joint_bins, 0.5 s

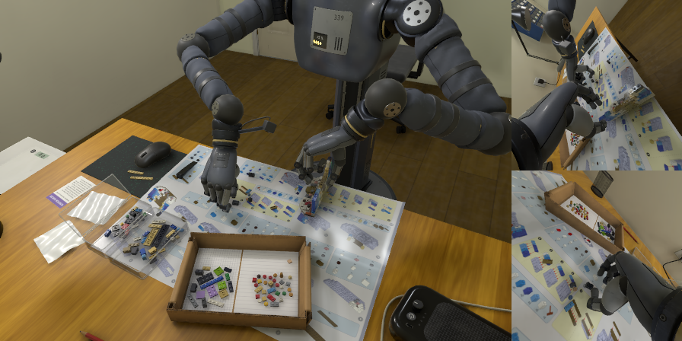R joints 78 15 -91 80 -130 54 -131, 624 53 10, 4 3 -100, 88 47 5, 15, tips 17 26 107, 17 68 107, 6 43 74, -10 41 66, -21 39 60. L joints 36 51 -25 116 75 -78 -32, 501 220 89, 24 8 -97, -35 94 -1, 30, tips 15 -24 124, 24 -69 125, 7 -70 125, -10 -40 66, -21 -39 59. Torso joints 546. Camera 1018 526 611, -56 -54 -64, -65 76 -7

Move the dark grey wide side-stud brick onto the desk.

126 127 126 125 127 125 126 38 128 128 128 128 128 128 128 128 128 128 128 128 128 128 128 128 127 126 125 130 128 120 82 128 128 128 128 128 128 128 128 128 128 128 128 128 128 128 128
